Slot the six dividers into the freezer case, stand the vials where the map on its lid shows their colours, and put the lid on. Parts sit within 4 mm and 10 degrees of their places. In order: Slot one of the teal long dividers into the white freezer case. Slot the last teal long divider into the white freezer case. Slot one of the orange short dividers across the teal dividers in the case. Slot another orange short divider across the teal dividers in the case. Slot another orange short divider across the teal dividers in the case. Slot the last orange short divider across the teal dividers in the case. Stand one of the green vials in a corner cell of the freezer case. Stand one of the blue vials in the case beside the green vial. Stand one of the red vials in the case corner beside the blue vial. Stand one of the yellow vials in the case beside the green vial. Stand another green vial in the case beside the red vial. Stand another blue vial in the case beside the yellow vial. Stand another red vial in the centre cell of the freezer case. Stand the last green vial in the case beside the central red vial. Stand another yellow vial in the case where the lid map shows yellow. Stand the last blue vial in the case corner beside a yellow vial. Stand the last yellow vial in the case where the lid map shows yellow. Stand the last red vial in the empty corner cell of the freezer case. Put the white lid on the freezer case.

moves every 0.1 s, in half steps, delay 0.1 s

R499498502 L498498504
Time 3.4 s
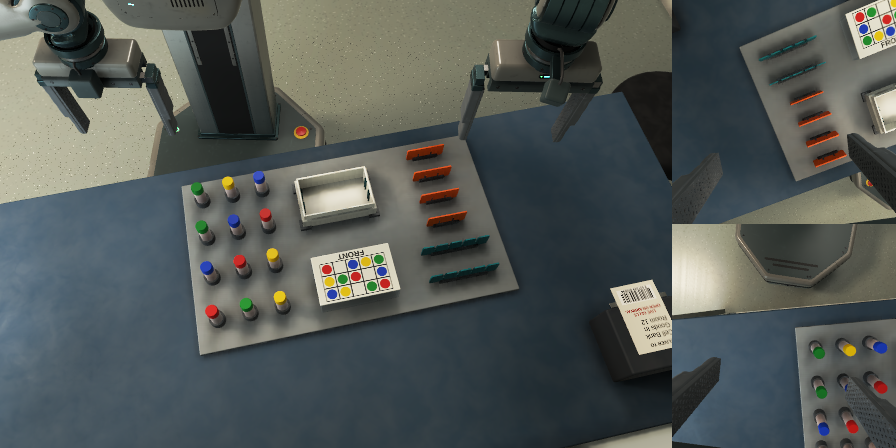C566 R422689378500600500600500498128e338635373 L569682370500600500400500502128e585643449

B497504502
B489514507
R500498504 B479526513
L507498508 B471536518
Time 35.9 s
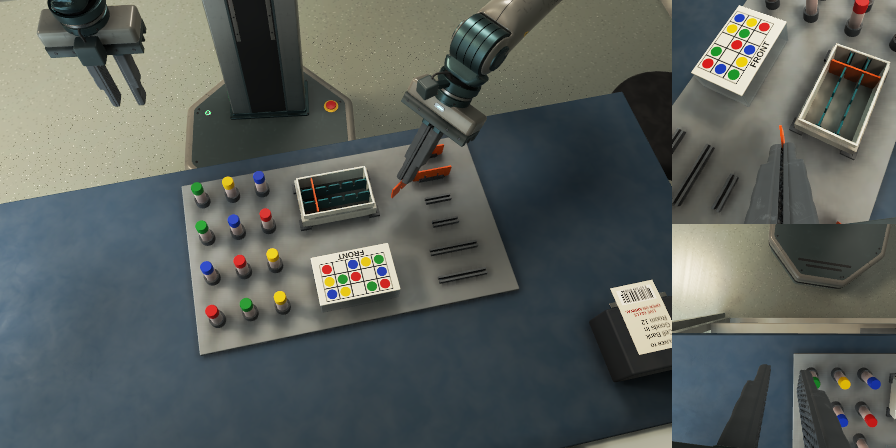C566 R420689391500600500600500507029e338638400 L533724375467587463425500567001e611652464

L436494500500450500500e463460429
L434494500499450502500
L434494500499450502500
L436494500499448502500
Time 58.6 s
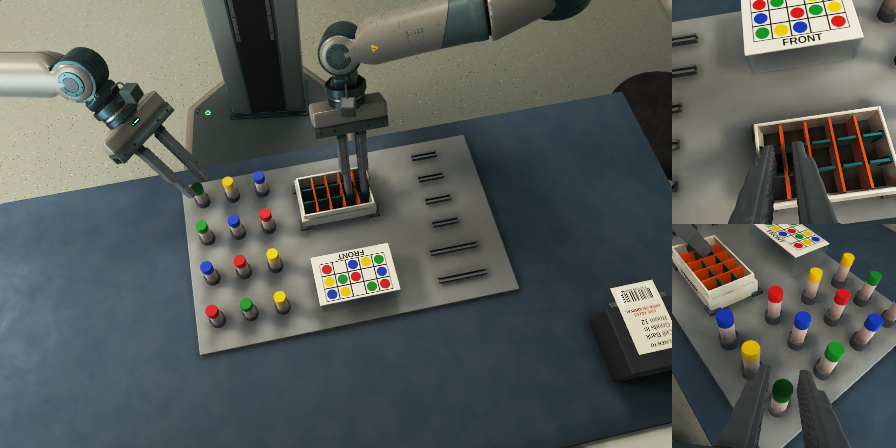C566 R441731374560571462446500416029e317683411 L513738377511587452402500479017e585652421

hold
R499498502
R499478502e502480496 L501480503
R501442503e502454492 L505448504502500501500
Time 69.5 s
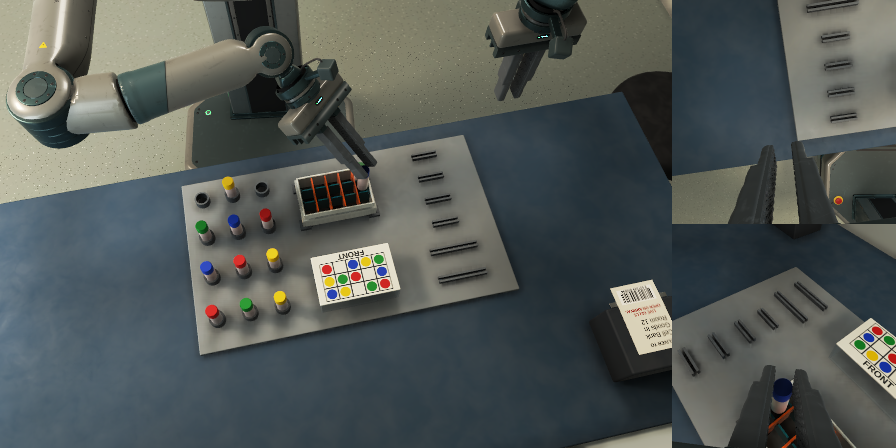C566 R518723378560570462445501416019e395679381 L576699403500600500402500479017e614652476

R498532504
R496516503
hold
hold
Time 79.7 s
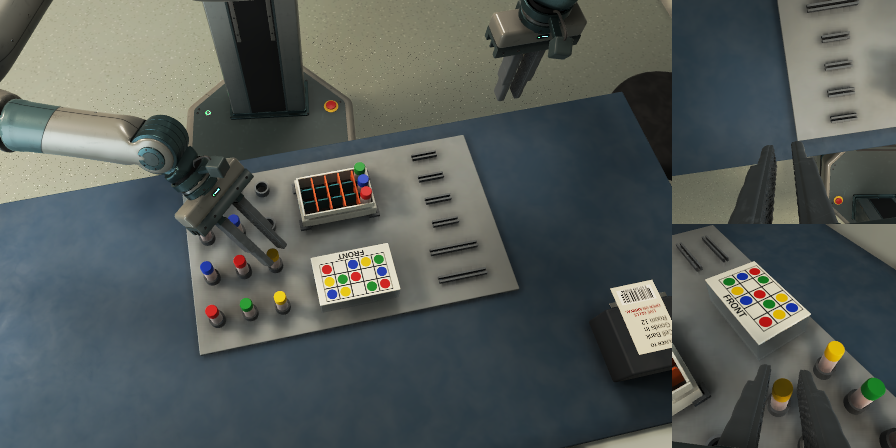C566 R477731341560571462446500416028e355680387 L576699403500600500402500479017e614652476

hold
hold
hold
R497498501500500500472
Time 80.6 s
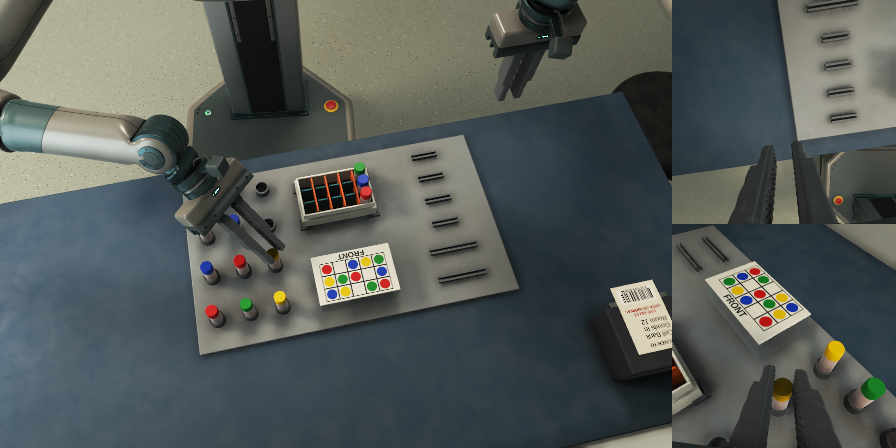C566 R477731341560570462446500416019e354680387 L576699403500600500402500479017e614652476

R505428509
R524408533e518444491
R544410561e535444486
R566434589e558456481
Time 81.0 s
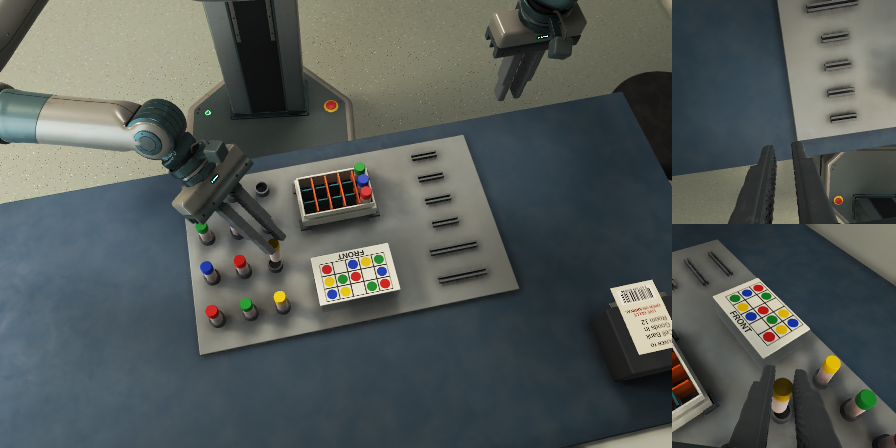C566 R479721343560570462446500416019e355675386 L576699402500600500402500479017e614652476

R579460604
R586478614
R588486617
R589488620
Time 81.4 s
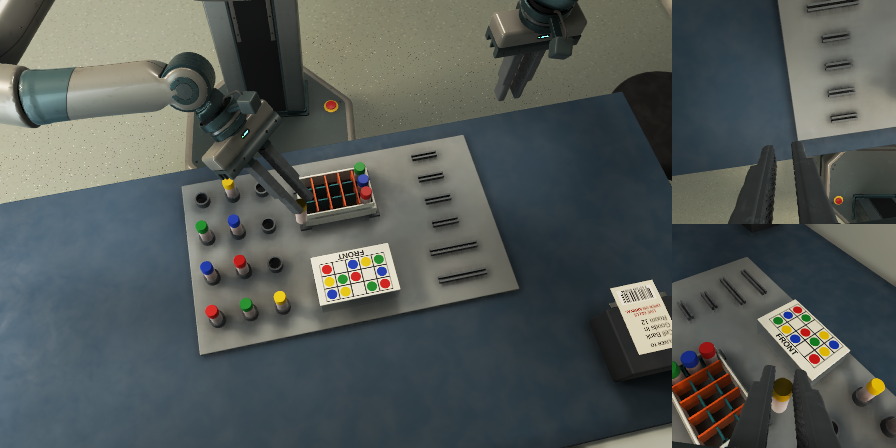C566 R492715359559571462446500416019e365670383 L577699403500600501402500479017e614652476

R588490617e610496483
R580506607e610504488
R568524590e596514494
R544534561
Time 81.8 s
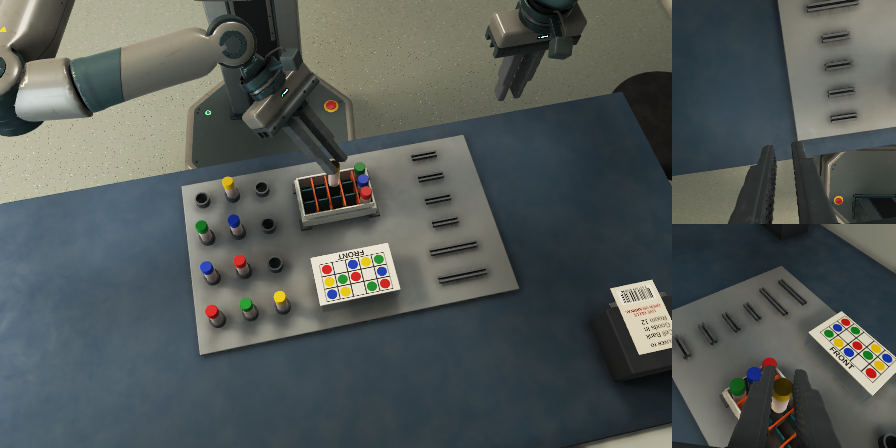C566 R506714377559571461446500416019e382669381 L577699403500600500402500479017e614652476

R521532534
R505520513
hold
hold
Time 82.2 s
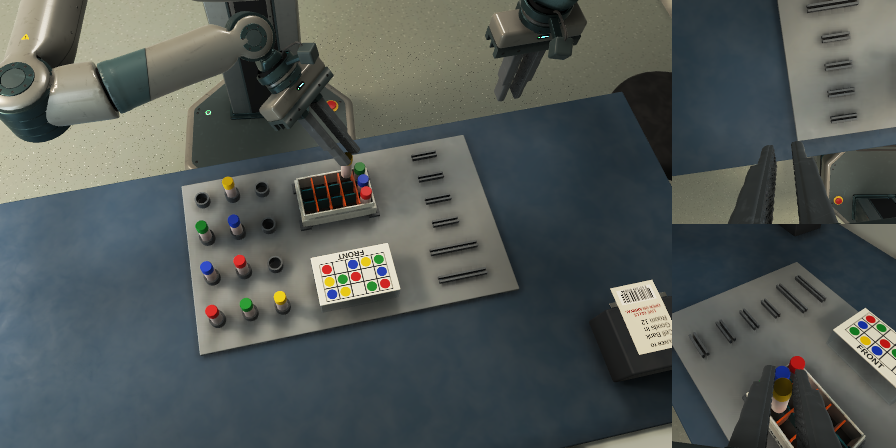C566 R510719383560570462446500416019e390673380 L576699402500600500402500479017e614652476

hold
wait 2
R497502501
R497508501501502498500
R497530501
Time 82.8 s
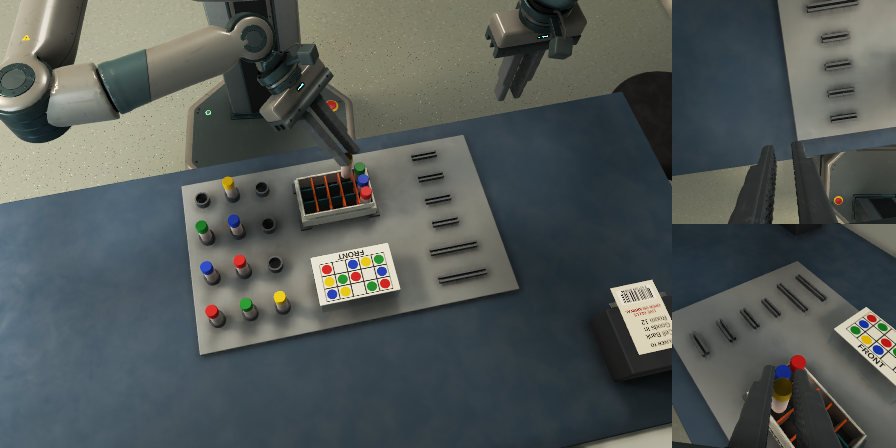C566 R510719383560570462446500416019e390673380 L576699403500600500402500479017e614652476

R497548501
R497556501
R496550503
R498532504
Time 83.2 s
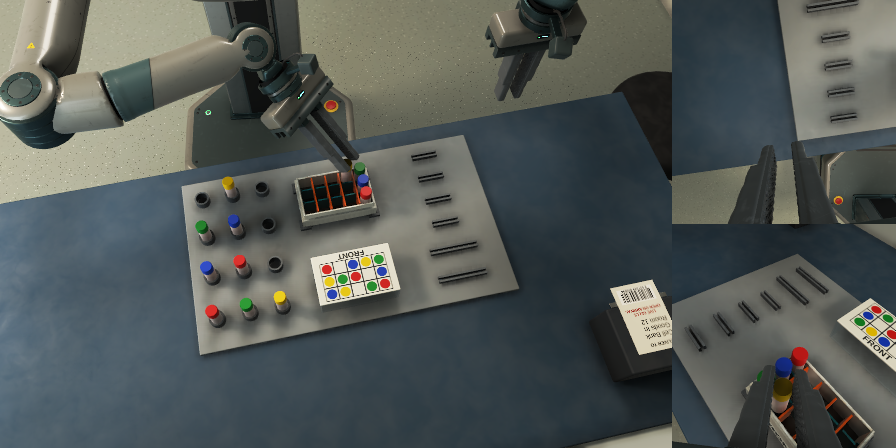C566 R510726383560570462445501416019e389679381 L576699403500600500402500479017e614652476

R498516504
hold
hold
hold
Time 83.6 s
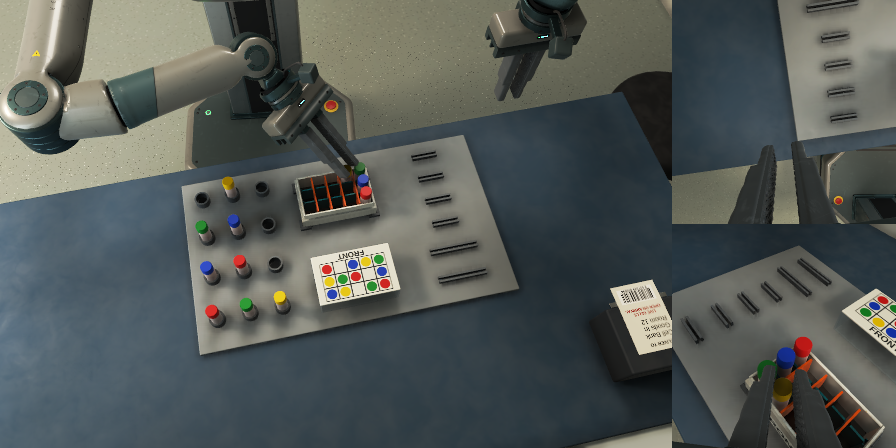C566 R510730383560570461445501416019e389683381 L576699403500600500402500479017e614652476

R497498501500500500510
R497498501500500500509
hold
hold
R499492502e503490499
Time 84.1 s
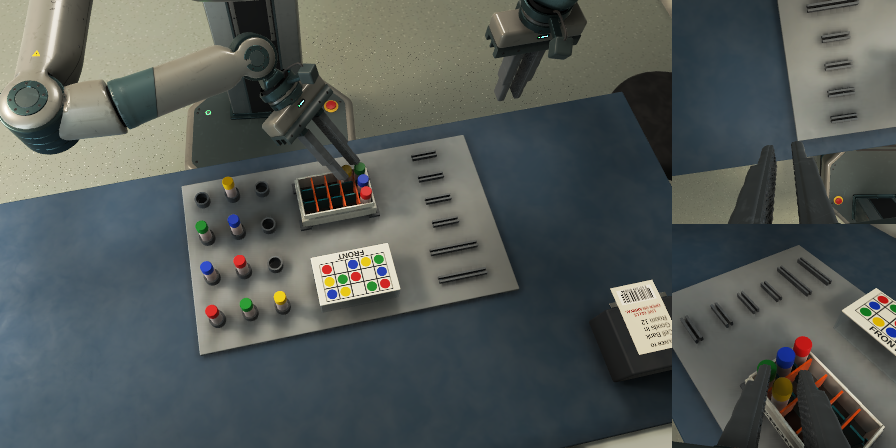C566 R510730383560570462445501416028e389683381 L576699403500600500402500479017e614652476

R496462498e499468497
R493428492e489442495
R474412466e466430497
R456418439
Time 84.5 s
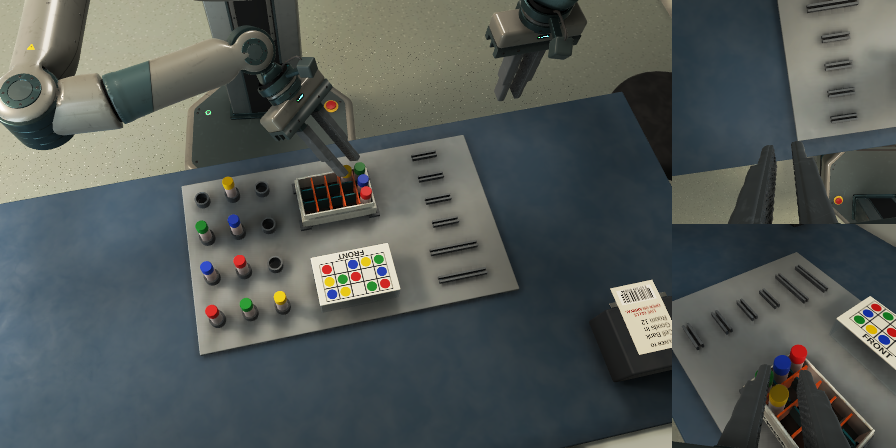C566 R509724382560570461445501416028e389679381 L576699402500600501402500479017e614652476

R435446409
R425474392
R417496381e403494514
R416504378
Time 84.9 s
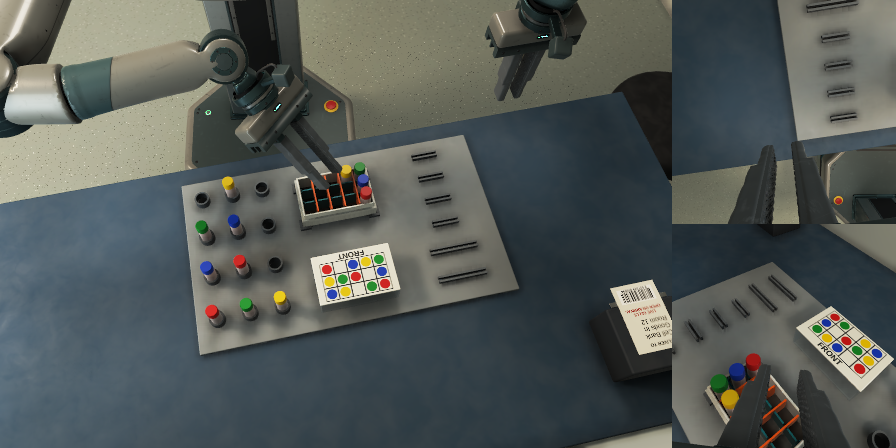C566 R500716368560570462445501416028e378671381 L576699403500600500402500479017e614652476

R414508377
R414508377
R414510377499500502500
R414510377e448500515
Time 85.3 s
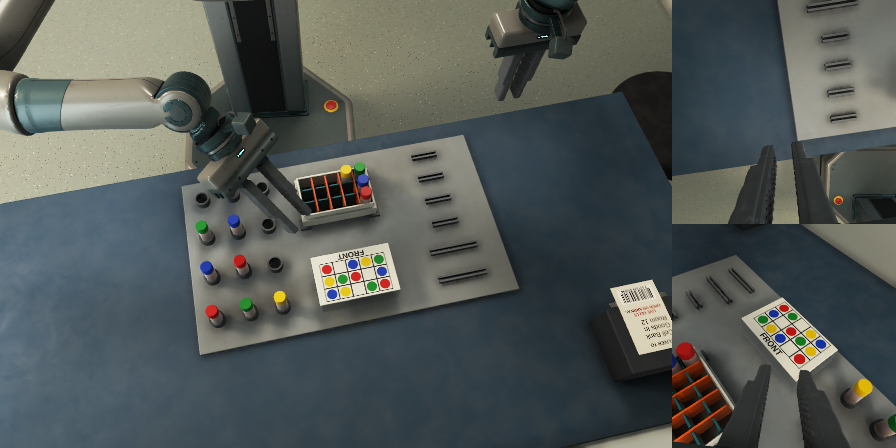C566 R487718348560571462446501416028e364671384 L576699403500600500402500479017e614652476

R416510378e458500513
R417512381e469502510
R423526393
R435540412
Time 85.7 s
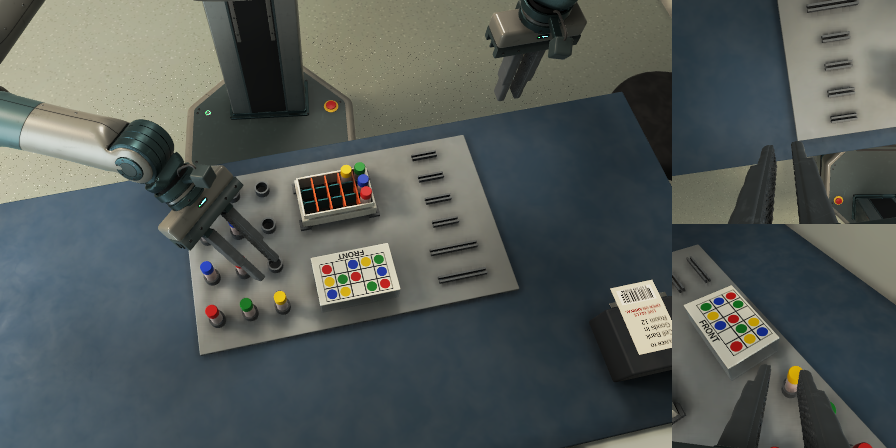C566 R474720328559571462446500416028e356671386 L576699403500600500402500479017e614652476

R457542442
R476538471
R491536491
R496536498
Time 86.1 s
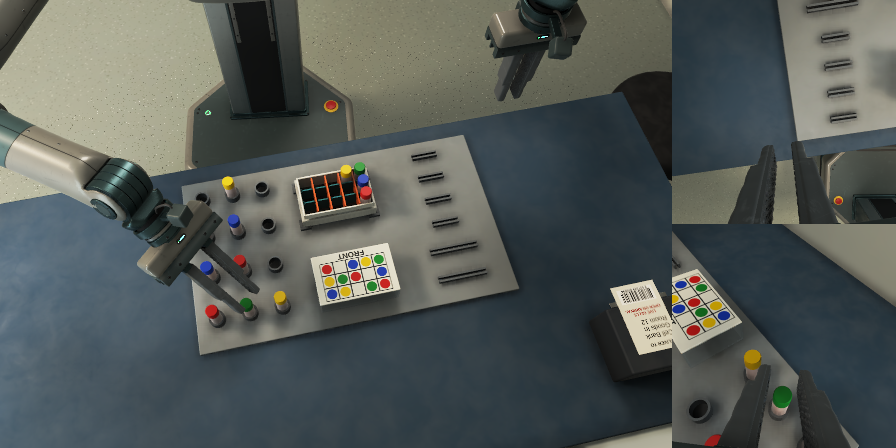C566 R468726318559571462446500416028e354675387 L576699402500600500402500479017e614652476

R497528501
hold
hold
hold
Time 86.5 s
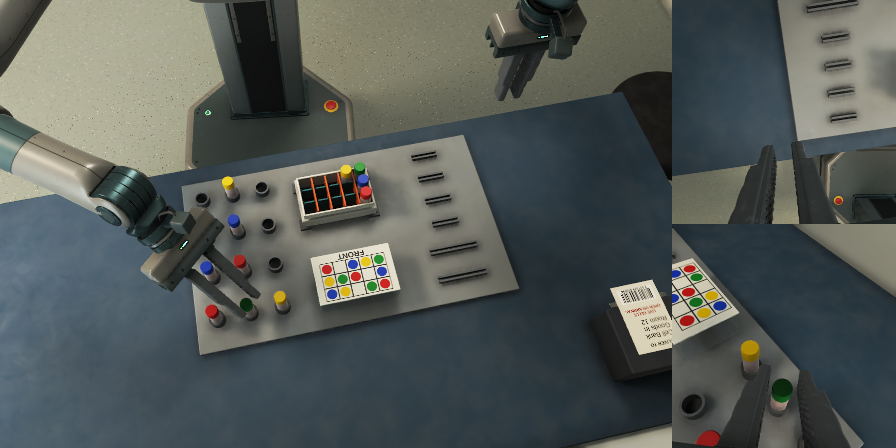C566 R467731318559571462446500416028e354678387 L576699402500600500402500479017e614652476

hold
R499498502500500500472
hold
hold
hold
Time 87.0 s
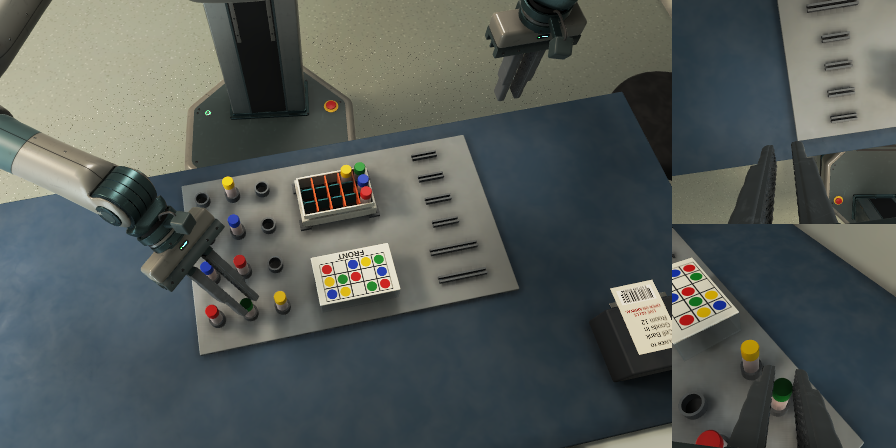C566 R467731318559571462446500416019e354678387 L576699403500600500402500479017e614652476

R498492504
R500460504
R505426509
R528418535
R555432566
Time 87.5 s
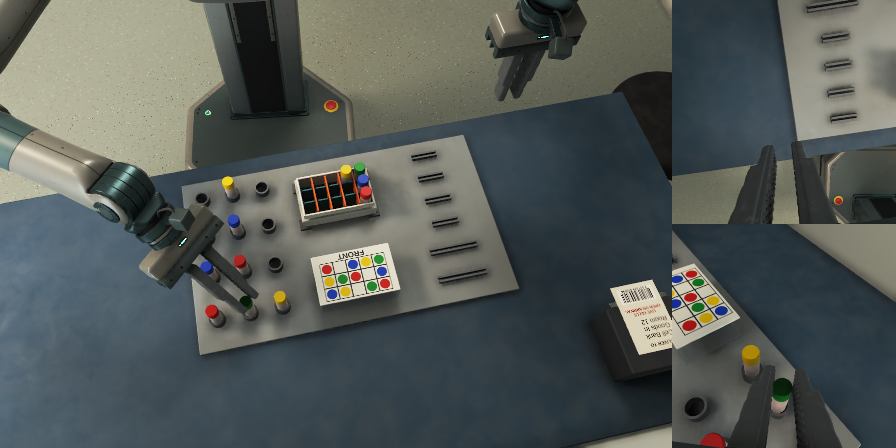C566 R468727318559571462446500416020e354676387 L576699402500600501402500479017e614652476

R580456593
R593472608
R598482615e557482483
R599486618
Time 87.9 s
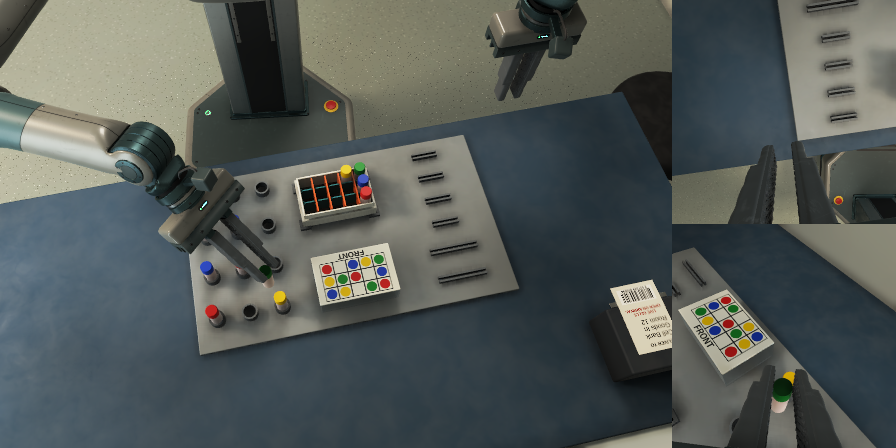C566 R478718330559571462445500416019e358671385 L576699403500600500402500479017e614652476

R599488618
R599486618
R599488618
R598490615e600492485
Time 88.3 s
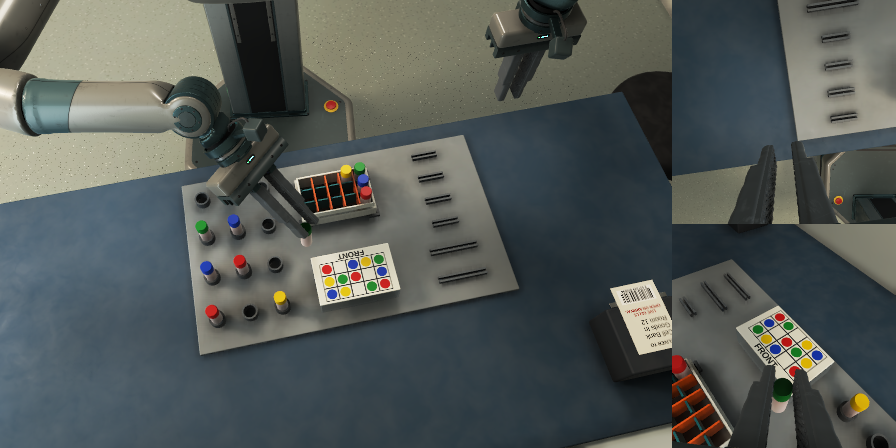C566 R494716349559571461445500416019e370669382 L576699403500600500402500479017e614653476

R589500606
R576512591
R550522563
R526522534
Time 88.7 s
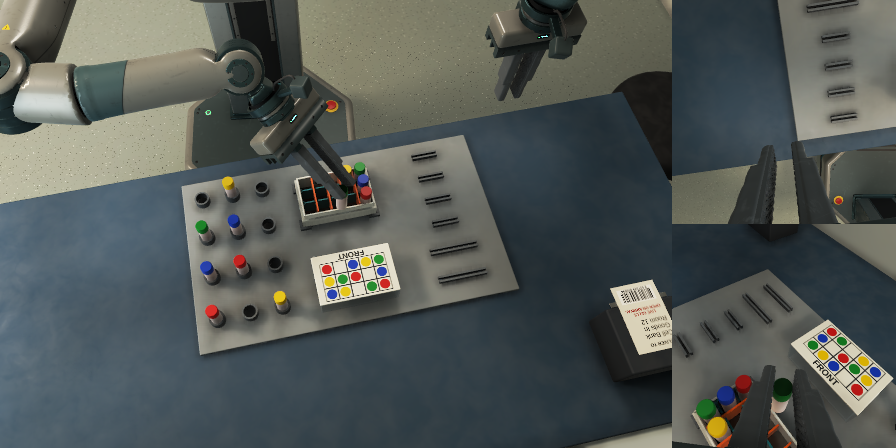C566 R509716366559571461445500416019e385668381 L577699403500600501402500479017e614652476

R507514512
R500508504
hold
hold
